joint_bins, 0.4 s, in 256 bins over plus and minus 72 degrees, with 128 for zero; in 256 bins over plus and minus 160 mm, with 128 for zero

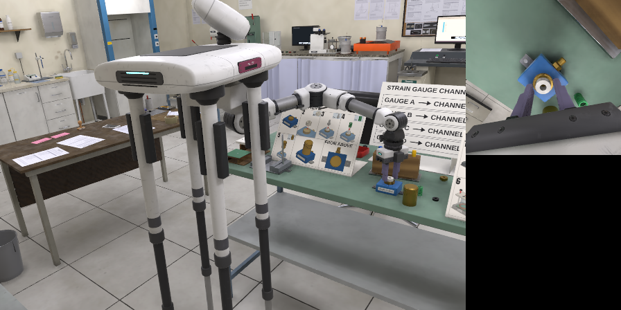R joints 30 99 102 83 80 80 -163, 438 -551 61, 1 1 -100, 79 -62 0, 37. Torso joints 673. Base. Camera -995 -805 696, 77 53 -35, 54 -84 -7

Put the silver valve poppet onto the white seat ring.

124 135 121 130 122 136 141 71 128 128 128 128
